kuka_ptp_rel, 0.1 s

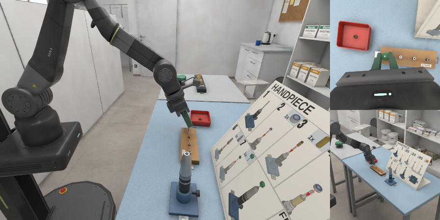R joints 4 42 84 1 29 -1, 664 -107 907, 43 -2 -90, -7 -100 -1, 20. Torso joints 425. Camera 486 -666 1254, 13 88 -45, 99 -15 0

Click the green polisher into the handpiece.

PTP_REL {A1 0.15, A2 -1.19, A3 -0.60, A4 -0.25, A5 1.79, A6 0.54}
GRIP(0.0)
